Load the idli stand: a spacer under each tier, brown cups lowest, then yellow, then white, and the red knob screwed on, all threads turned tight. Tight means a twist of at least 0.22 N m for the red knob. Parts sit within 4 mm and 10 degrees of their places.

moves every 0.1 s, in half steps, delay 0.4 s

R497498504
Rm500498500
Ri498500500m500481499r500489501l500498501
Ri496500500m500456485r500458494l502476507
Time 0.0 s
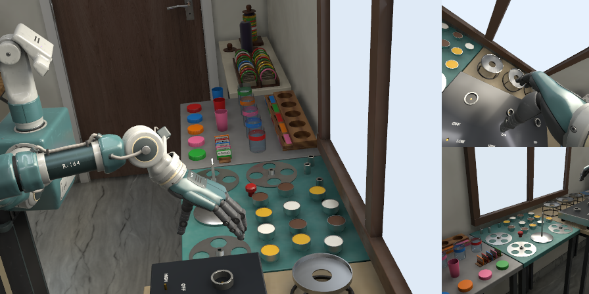C527 R481666486499600500600501494096t515488623i521606624m504606625r487607622l472604602e377620463

Ri495500500m502445462r502437467l506446496
Rm502459456r503449447l507439468
Ri498500500m502482469r502477457l505461455
Rl501489465
Rm500499494r500500496l500500486
Rm500500495r500500498l501500497
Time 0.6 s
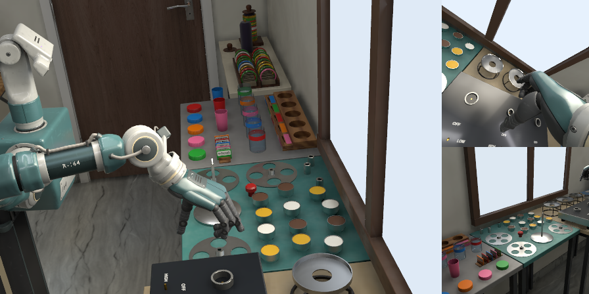C527 R481666486499600500600501494076t515488623i517605624m505553599r488550603l476562606e377620463

R498494501r500500498l501500498
R498482501r500500498e499488498
R498466501r500500498e499470498
R497450504r500500498l500500498e499456498
R497442504e500454500
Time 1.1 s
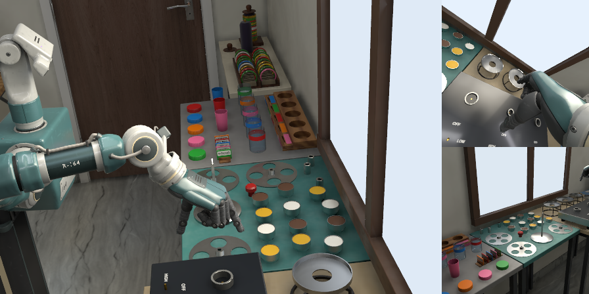C527 R481666486499600500600501494072t515488623i515605624m506543575r490539570l479538563e377620463

R497446504e500456500
R498454501r500501499l500501499e501460497
R498456501e501460497
R499454503e501460497
R497456504e499460498
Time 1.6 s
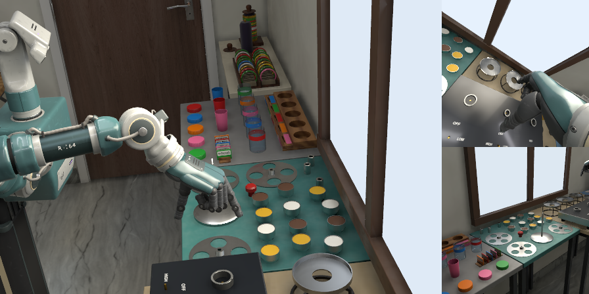C527 R481656486499600500600501494072t515488623i515605624m506543574r490539567l479538560e376612463

R497458504e499460498
R496462502e498462496
R499472503e500468496
hold
R497498504
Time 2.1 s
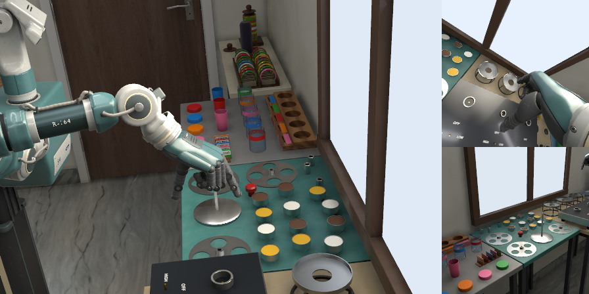C527 R481645486499600500600501494072t515488623i515605624m506543574r490540566l479539559e377601464

hold
hold
hold
B500502502
B501510511
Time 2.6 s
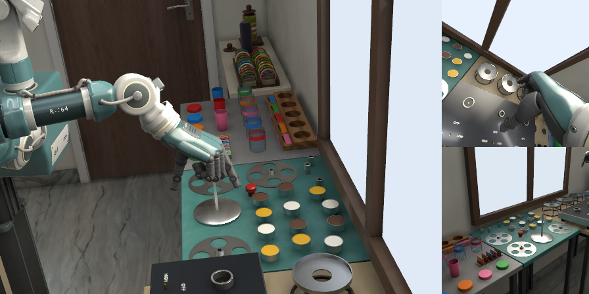C527 R481641486499600500600501494072t515488623i515605624m506543574r490540566l479539559e377594463

B503523527
B505539545
B505552560
B505561569
B505565574
B506565575
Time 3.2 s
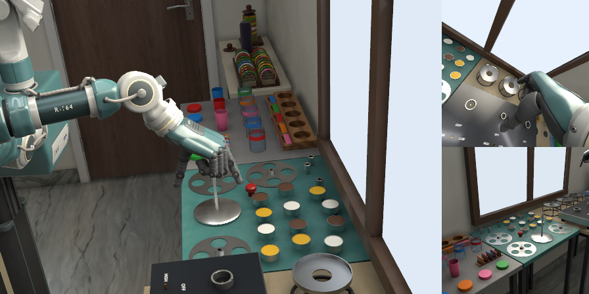C527 R483641491500600500600500497072t515488623i515605624m506543574r490540566l479539559e380594467

B505561571
B504554562
B504542548
R495498496 B503528532
B502512515
